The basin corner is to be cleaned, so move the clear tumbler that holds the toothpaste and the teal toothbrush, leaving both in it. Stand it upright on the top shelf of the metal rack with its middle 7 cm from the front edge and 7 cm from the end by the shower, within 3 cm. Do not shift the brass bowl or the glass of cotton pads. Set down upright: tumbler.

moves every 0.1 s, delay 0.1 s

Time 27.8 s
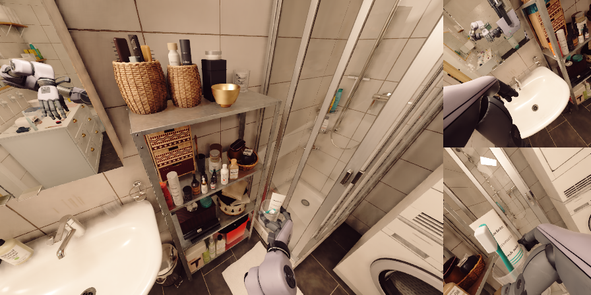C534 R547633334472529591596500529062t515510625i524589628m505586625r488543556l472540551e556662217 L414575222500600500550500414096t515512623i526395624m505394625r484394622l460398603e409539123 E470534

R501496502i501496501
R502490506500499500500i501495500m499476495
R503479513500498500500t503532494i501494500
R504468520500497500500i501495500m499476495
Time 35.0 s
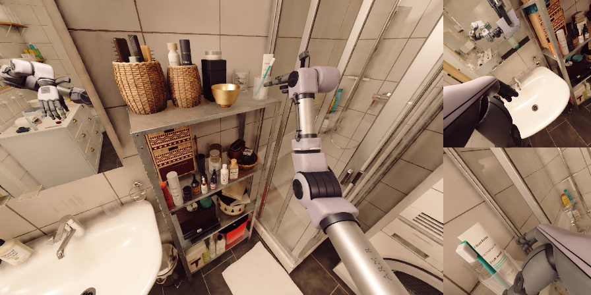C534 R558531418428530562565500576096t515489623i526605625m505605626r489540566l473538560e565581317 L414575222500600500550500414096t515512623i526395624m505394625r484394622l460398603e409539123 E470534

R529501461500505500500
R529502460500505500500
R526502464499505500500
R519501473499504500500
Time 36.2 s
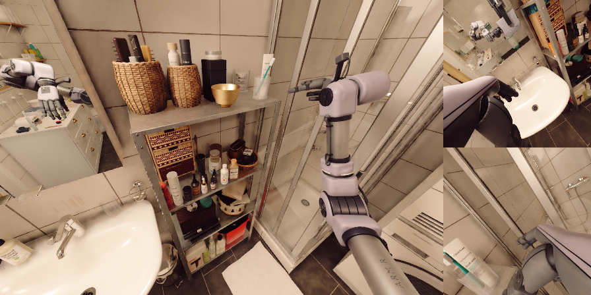C534 R573532398435530569573500569096t515488623i526604625m505606625r489540566l473538560e585594312 L414575222500600500550500414096t515512623i526395624m505394625r484394622l460398603e409539123 E470534

hold
hold
hold
hold
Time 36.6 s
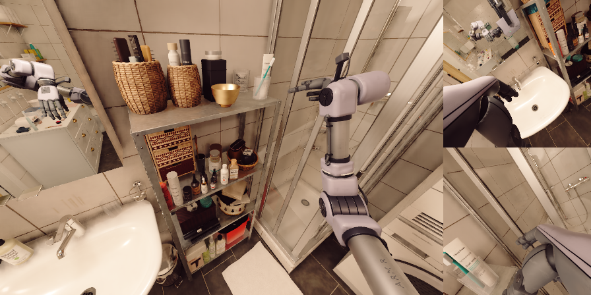C534 R573532398435530569573500569096t515488623i526604625m505606625r489540566l473538560e585594312 L414575222500600500550500414096t515512623i526395624m505394625r484394622l460398603e409539123 E470534

done
